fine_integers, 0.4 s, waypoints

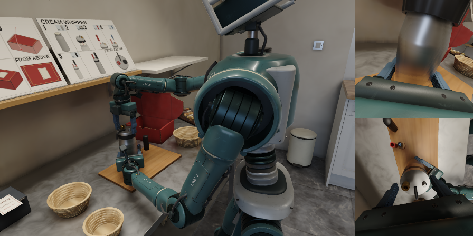R 523 -111 211, 0 0 -100, -97 24 0, 84. L 527 -124 82, 52 -85 -9, -85 -52 1, 77. Base. Camera 25 696 598, 29 -89 -35, -95 -30 -3
52271,-11118,21075,19368,-24697,59,8408,52716,-12379,8174,16885,-9380,15318,7735,0,0,0

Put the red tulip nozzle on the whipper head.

53665,-15270,24500,25054,-20581,2484,6130,52721,-12337,8323,16886,-9343,15307,6361,-25,-11,1
